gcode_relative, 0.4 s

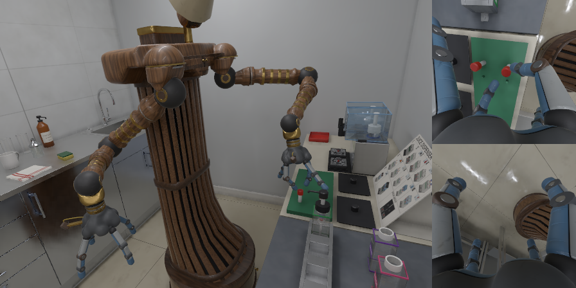R 3 -617 56, 0 0 -100, 0 100 0, 195, tips 0 -110 179, 109 0 179, 0 109 179, -109 0 179. L 556 -7 109, 22 -16 -96, -59 -81 0, 43, tips 0 31 179, 143 0 161, 0 -31 178, -146 0 157. Base. Camera 726 -983 695, -49 80 -36, 87 49 -9

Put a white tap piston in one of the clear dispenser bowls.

T2 G91 G1 X-0.4 Y-0.4 Z-8.7 A0.0 B0.0 C0.0 S43.1
T2 M100 (index) -0.2 0.0 1.0
